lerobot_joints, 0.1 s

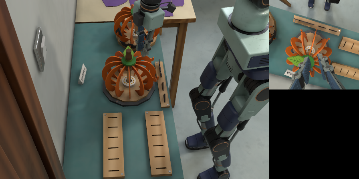R joints -19 16 -17 125 6 34 -26, 434 19 1024, 9 -2 -100, -41 91 -6, 23. Torso joints 440. Base. Camera 641 892 1848, -13 -63 -76, -98 19 1
{"j1.pos": -18.7, "j2.pos": 16.4, "j3.pos": -16.7, "j4.pos": 124.8, "j5.pos": 5.7, "j6.pos": 34.3, "j7.pos": -25.8, "grip.pos": 17, "t1.pos": 440.1, "forward.pos": 0.0, "left.pos": 0.0, "turn_left.pos": 0.0}

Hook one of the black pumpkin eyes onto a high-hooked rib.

{"j1.pos": -16.3, "j2.pos": 17.4, "j3.pos": -11.8, "j4.pos": 129.3, "j5.pos": 4.8, "j6.pos": 30.5, "j7.pos": -43.3, "grip.pos": 10, "t1.pos": 440.3, "forward.pos": 0.1, "left.pos": 0.0, "turn_left.pos": 0.0}
